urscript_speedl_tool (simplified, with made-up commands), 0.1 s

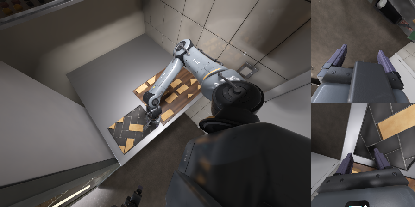R -20 773 165, -6 99 -15, -93 0 36, 63. L -117 805 -279, 0 100 0, 43 0 90, 94. Base. Head -64 67. Camera 842, 0 92 39, 100 0 0

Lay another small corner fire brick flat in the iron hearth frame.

right: speedl(in_tool([-0.259, -0.128, -0.034, 0.00, -0.12, 0.37]), a=5)
right: rq_move(85)
left: speedl(in_tool([0.000, 0.000, 0.000, 0.00, 0.00, 0.00]), a=5)
left: rq_move(0)
set_base([0.000, 0.000, 0.00])
set_head([0.00, 0.00])
